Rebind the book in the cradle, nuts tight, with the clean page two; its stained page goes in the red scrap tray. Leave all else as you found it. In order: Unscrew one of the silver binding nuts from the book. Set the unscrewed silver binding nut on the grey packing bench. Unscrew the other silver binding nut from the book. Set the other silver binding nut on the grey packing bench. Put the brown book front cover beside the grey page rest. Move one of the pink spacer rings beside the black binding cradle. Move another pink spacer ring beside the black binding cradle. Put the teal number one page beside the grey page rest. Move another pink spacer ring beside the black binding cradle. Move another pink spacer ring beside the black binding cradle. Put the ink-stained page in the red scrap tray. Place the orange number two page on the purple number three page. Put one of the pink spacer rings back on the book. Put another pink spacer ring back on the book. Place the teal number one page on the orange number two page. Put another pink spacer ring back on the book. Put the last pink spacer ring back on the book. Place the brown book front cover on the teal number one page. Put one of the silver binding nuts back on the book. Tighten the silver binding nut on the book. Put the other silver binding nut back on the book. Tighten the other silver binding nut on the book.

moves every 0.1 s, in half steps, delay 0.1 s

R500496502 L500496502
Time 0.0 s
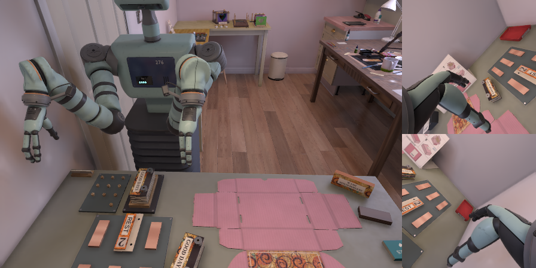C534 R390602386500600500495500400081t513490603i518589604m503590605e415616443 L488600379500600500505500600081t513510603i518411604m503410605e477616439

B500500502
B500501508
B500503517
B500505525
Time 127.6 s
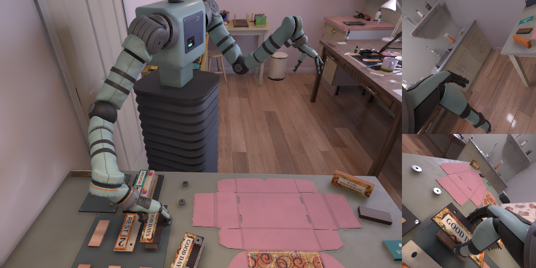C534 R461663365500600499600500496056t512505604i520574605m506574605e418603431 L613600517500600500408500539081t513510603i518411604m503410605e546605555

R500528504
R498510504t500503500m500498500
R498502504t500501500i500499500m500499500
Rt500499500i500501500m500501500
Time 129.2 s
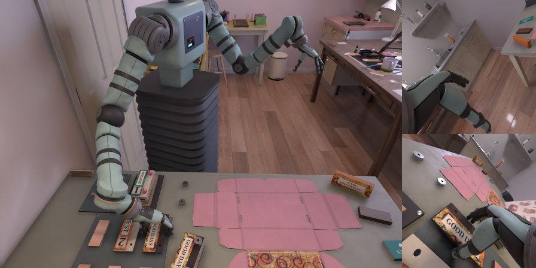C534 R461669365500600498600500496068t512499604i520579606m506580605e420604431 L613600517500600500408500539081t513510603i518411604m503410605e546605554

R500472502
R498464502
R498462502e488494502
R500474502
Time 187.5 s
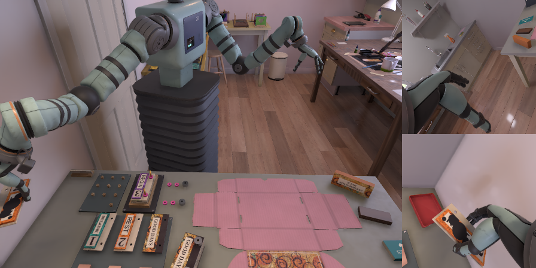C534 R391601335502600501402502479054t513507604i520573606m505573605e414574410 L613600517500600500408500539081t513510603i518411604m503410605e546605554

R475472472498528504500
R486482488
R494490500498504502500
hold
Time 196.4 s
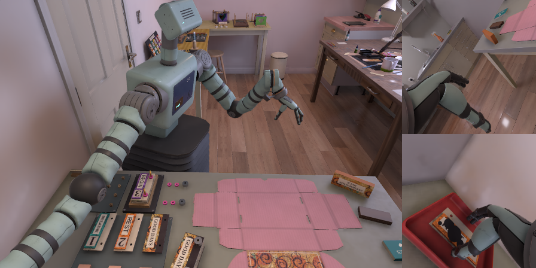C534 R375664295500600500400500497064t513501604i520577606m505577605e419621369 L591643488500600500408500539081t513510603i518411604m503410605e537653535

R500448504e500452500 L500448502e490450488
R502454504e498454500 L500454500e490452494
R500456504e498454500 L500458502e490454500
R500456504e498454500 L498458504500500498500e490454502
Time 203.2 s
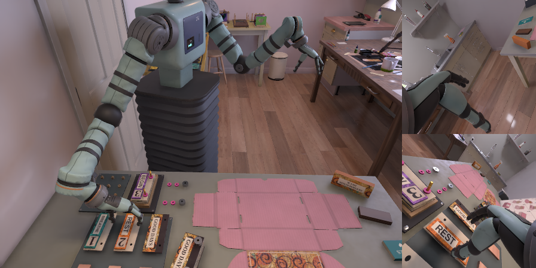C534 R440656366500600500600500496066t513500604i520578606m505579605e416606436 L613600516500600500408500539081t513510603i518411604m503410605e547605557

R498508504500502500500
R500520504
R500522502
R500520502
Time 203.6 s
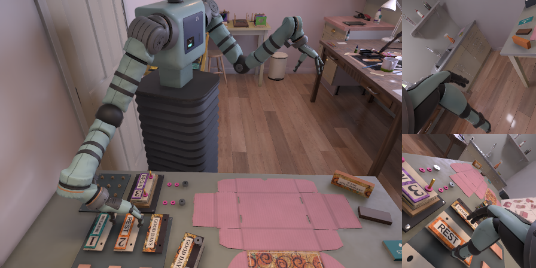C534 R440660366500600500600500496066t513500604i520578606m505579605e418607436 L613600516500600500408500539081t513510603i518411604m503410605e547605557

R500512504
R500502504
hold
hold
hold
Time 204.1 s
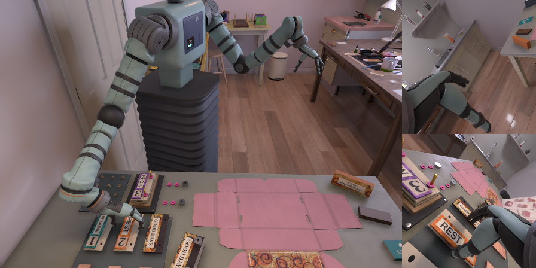C534 R440662367500600500600500496066t513500604i520578606m505579605e418608436 L613600516500600500408500539081t513510603i518411604m503410605e547605557

hold
R500496500
hold
hold
R498496502
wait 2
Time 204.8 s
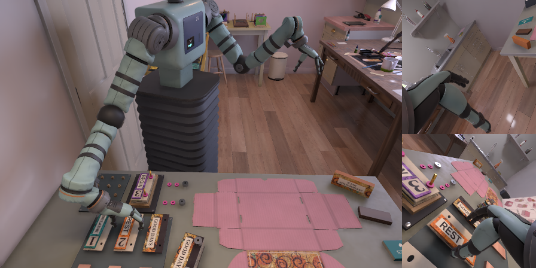C534 R440662366500600500600500496066t513500604i520578606m505579605e418607436 L613600516500600500408500539081t513510603i518411604m503410605e547605557

R500502502
R500510502
R500514502500500502500
R500514502
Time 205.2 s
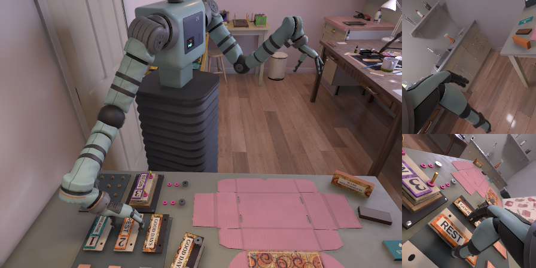C534 R440664366500600500600500495066t513500604i520578606m505579605e419608435 L613600516500600500408500539081t513510603i518411604m503410605e547605557

R500514502
R500514502
R498510502
R498504502
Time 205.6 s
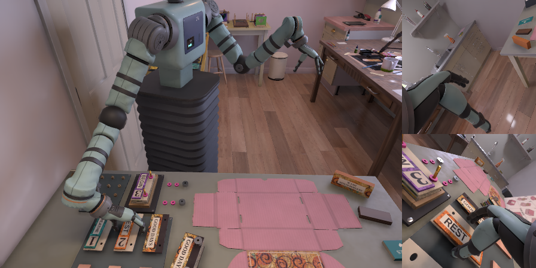C534 R440668366499600500600501496066t513500604i520578606m505579605e421608434 L613600516500600500408500539081t513510603i518411604m503410605e547605557

hold
hold
Rt500503500i500499500m500497500
Rt500506500i500497500m500495500
hold
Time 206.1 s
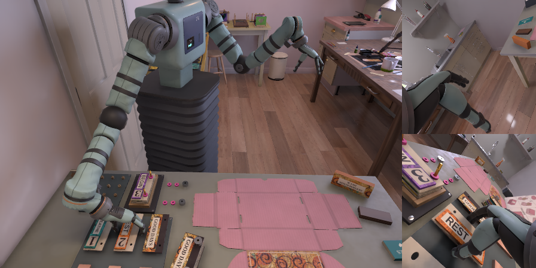C534 R439669366499600500600501496062t513502604i520577606m505577605e421608434 L613600516500600500408500539081t513510603i518411604m503410605e547605557

Rt500505500i500496500m500495500
Ri500496500m500496500
Rt500502500
Ri500501500m500499500
Rt500505500i500501500m500499500
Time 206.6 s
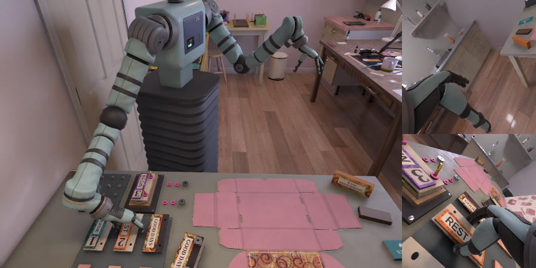C534 R439669366499600500600501496055t513506604i520573606m505573605e421608434 L613600516500600500408500539081t513510603i518411604m503410605e547605557

hold
Ri500499500m500498500
Rm500497500
R500494502i500498500
R500488502
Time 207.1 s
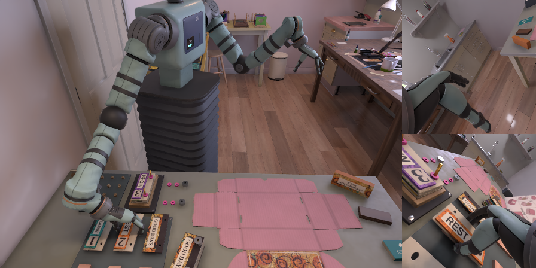C534 R440668366499600500600501496054t513507604i520574606m505573606e421608434 L613600516500600500408500539081t513510603i518411604m503410605e547605557

R500484504
R500480504
R498478502
R498480502
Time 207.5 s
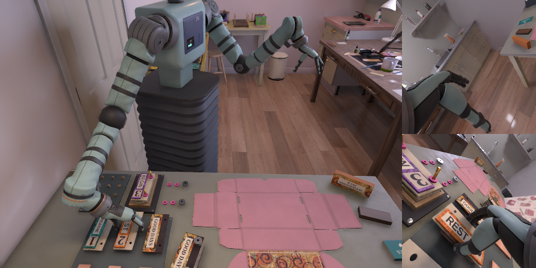C534 R440665366499600500600501496054t513507604i520574606m505573606e419608435 L613600516500600500408500539081t513510603i518411604m503410605e547605557

R500486502
hold
hold
hold
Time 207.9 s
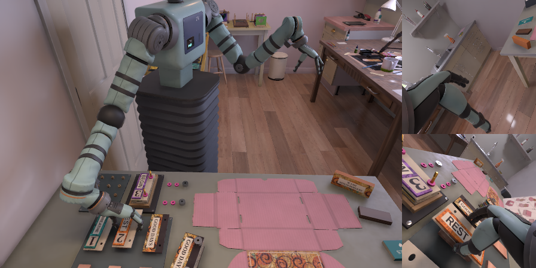C534 R440664366499600500600501496054t513507604i520574606m505573606e419607435 L613600516500600500408500539081t513510603i518411604m503410605e547605557

R500480504
R500460508500500498500e490500510
R500440526
R501430548
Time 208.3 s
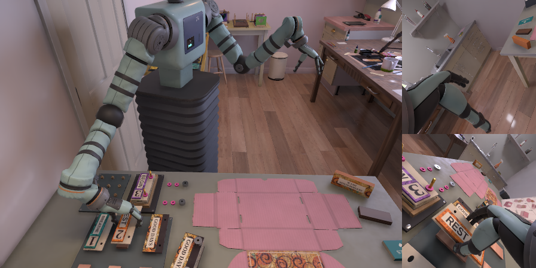C534 R440656368500600500600500495054t513507604i520574606m505573606e415607439 L613600516500600500408500539081t513510603i518411604m503410605e547605557

R505442576498498500500
R506462596
R506480608e474510596
R506492610500500500500e488510602
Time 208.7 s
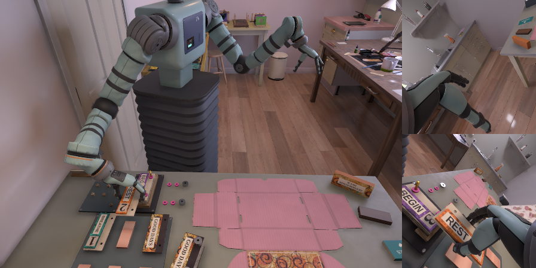C534 R441647387499600498600501496054t513507604i520574606m505573606e407608457 L613600516500600500408500539081t513510603i518411604m503410605e547605557

R506498606
R506502598e478486592
R505518570e477482562
R503530538e485486532
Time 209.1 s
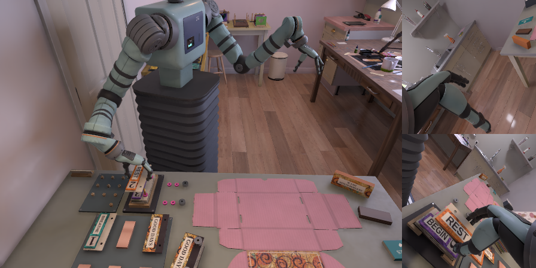C534 R443649407499600498600501496054t513507604i520574606m505573606e404607476 L613600516500600500408500539081t513510603i518411604m503410605e547605557

R500524516e490490510
R500512504e492492500
R500504500500498500500
hold
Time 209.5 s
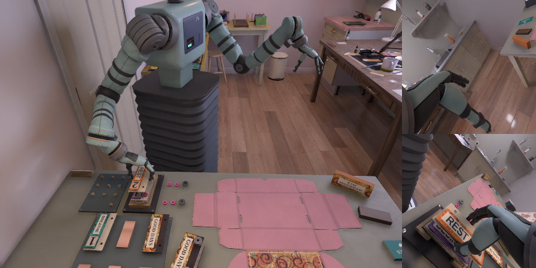C534 R443653409499600498600501497054t513507604i520574606m505573606e403605477 L613600516500600500408500539081t513510603i518411604m503410605e547605557

hold
R502498502e494496500
R502500502e490494498
R500502502e490492498
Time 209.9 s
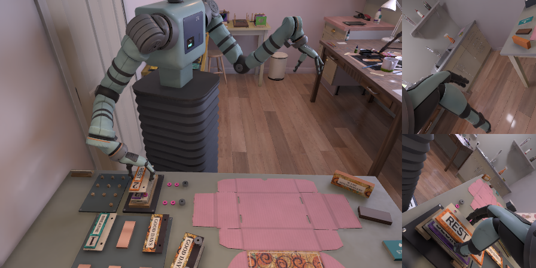C534 R443653409499600498600501497054t513507604i520574606m505573606e402605477 L613600516500600500408500539081t513510603i518411604m503410605e547605557

R500502502e490492498
R500502502e496496498
R500502500
R500500500
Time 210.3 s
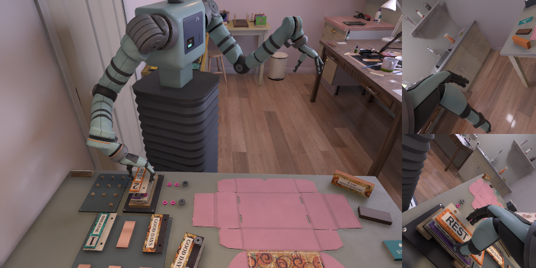C534 R443655409499600498600501497054t513507604i520574606m505573606e401604476 L613600516500600500408500539081t513510603i518411604m503410605e547605557

R500498502
hold
hold
R500502502e498498498
R500508502e494496496
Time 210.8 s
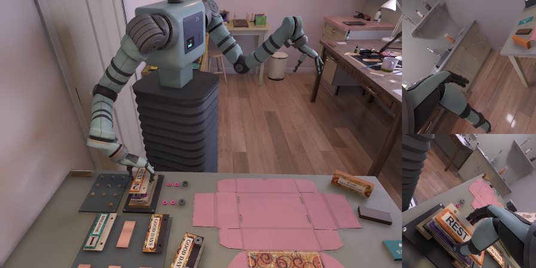C534 R443655409499600498600501497054t513507604i520574606m505573606e400604476 L613600516500600500408500539081t513510603i518411604m503410605e547605557

R500512502e494494496
R500512500e494494496
R500510500e494494496
R500510502e494496496
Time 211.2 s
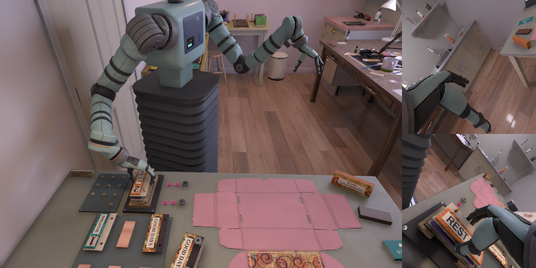C534 R443658409499600498600501497054t513507604i520574606m505573606e399602475 L613600516500600500408500539081t513510603i518411604m503410605e547605557

R500510502e494494496
R500510502e494494496
R500504502e496498498
R500502502t499503500i500499500
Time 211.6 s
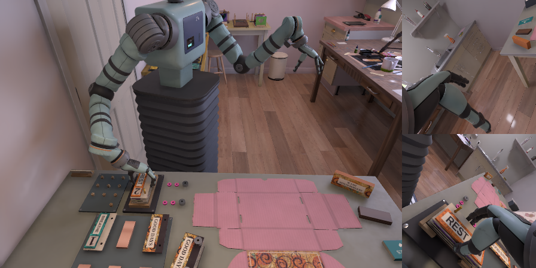C534 R443661409499600498600501497054t513507604i520574606m505573606e398601474 L613600516500600500408500539081t513510603i518411604m503410605e547605557

Rt500501500m500499500
Rt500499500i500501500m500501500
Rt500499500i500502500m500502500
Rt500498500i500503500m500502500
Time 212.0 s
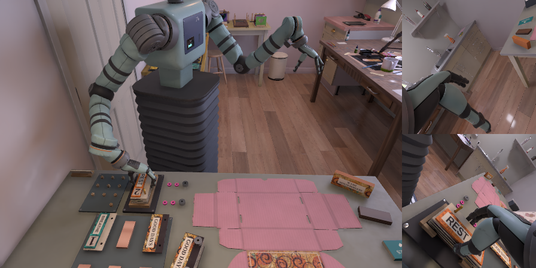C534 R443661409499600498600501497056t513506604i520575606m505574606e398602474 L613600516500600500408500539081t513510603i518411604m503410605e547605556

Rt500497500i500503500m500503500
Rt500494500i500504500m500504500
hold
Ri500501500
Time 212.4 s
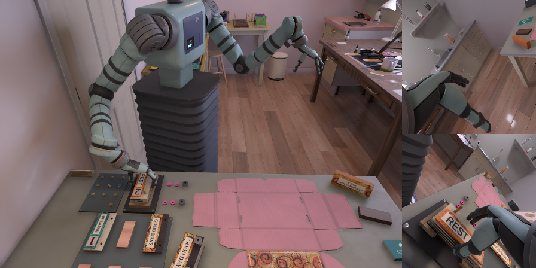C534 R443661409499600498600501497065t513501604i520579606m505578606e398602474 L613600516500600500408500539081t513510603i518411604m503410605e547605556

hold
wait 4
R500486502
R502474502
R502468500
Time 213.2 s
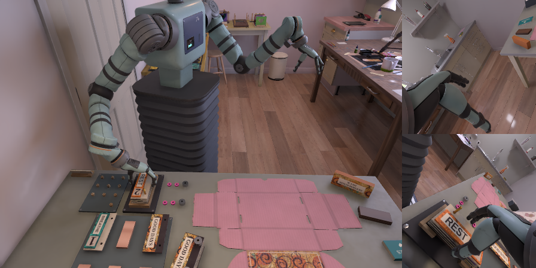C534 R443659409499600498600501497066t513500604i520579606m505579606e397601474 L613600516500600500408500539081t513510603i518411604m503410605e547605556

R500466500
R500476502
R500490502
hold
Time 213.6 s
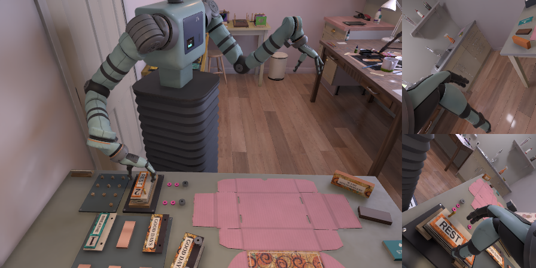C534 R443654409499600498600501497066t513500604i520579606m505579606e395598474 L613600516500600500408500539081t513510603i518411604m503410605e547605556

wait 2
Rt500498500i499502500m500495499
Rt500495500i497505500m499480493
Rt500492500i495508499m499463475
Rt500491499i494508498m500465462
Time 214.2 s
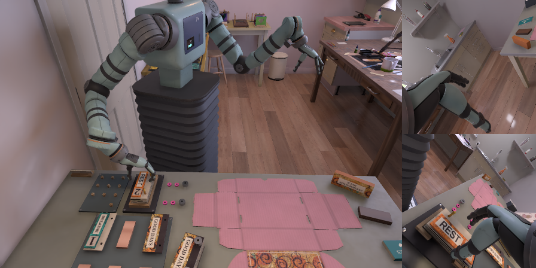C534 R443654409499600498600501497063t513496604i517584605m505558598e395598474 L613600516500600500408500539081t513510603i518411604m503410605e547605556

Rm500479465
Ri498503499m500493483
Ri499501500m501498494
Rm501499497
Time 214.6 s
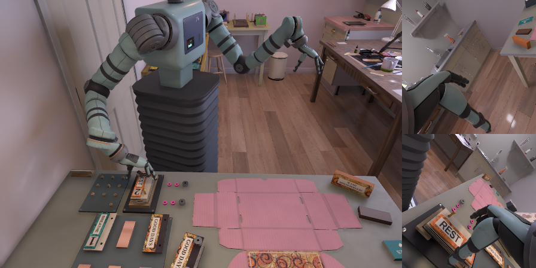C534 R443654409499600498600501497061t512490603i513589604m505537566e395598474 L613600516500600500408500539081t513510603i518411604m503410605e547605556

hold
R502496502t500507501i500497501
R508488506502488500500t500510499i499492501
R518480510504472500500t500513494i500489496
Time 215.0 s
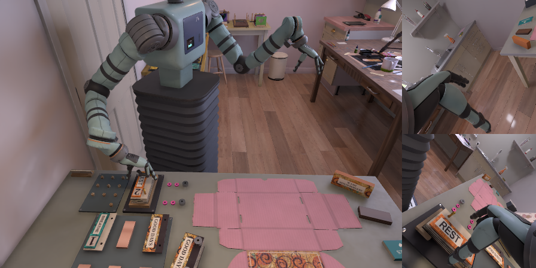C534 R444653409499600499600501501053t513495604i513586605m505536563e394598473 L613600516500600500408500539081t513510603i518411604m503410605e547605556

R534486517508448500500t500513488i500488492
R548496523512426502500t500511488i500488487e502490408
R552506523512412504500t500511492i500490490e518496390
R552514523512406506500t501511496i501490494e534496383
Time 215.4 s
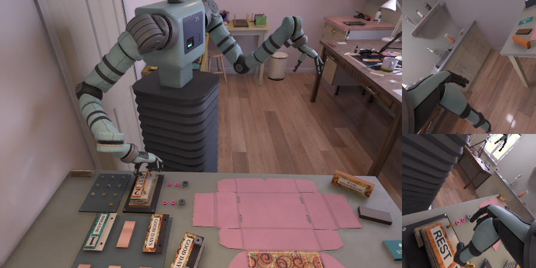C534 R453653414496600505587501550030t513510592i513569593m505536563e394596454 L612600516500600500408500539081t513510603i518411604m503410605e547605557

R552524525512404510500t501509498i501491498e552502385
R548534525510406512500t501505499i501495499e570512397
R540552521506412510500t500501500i500495500e581526421
R530564517504422510500i500497500e583534449
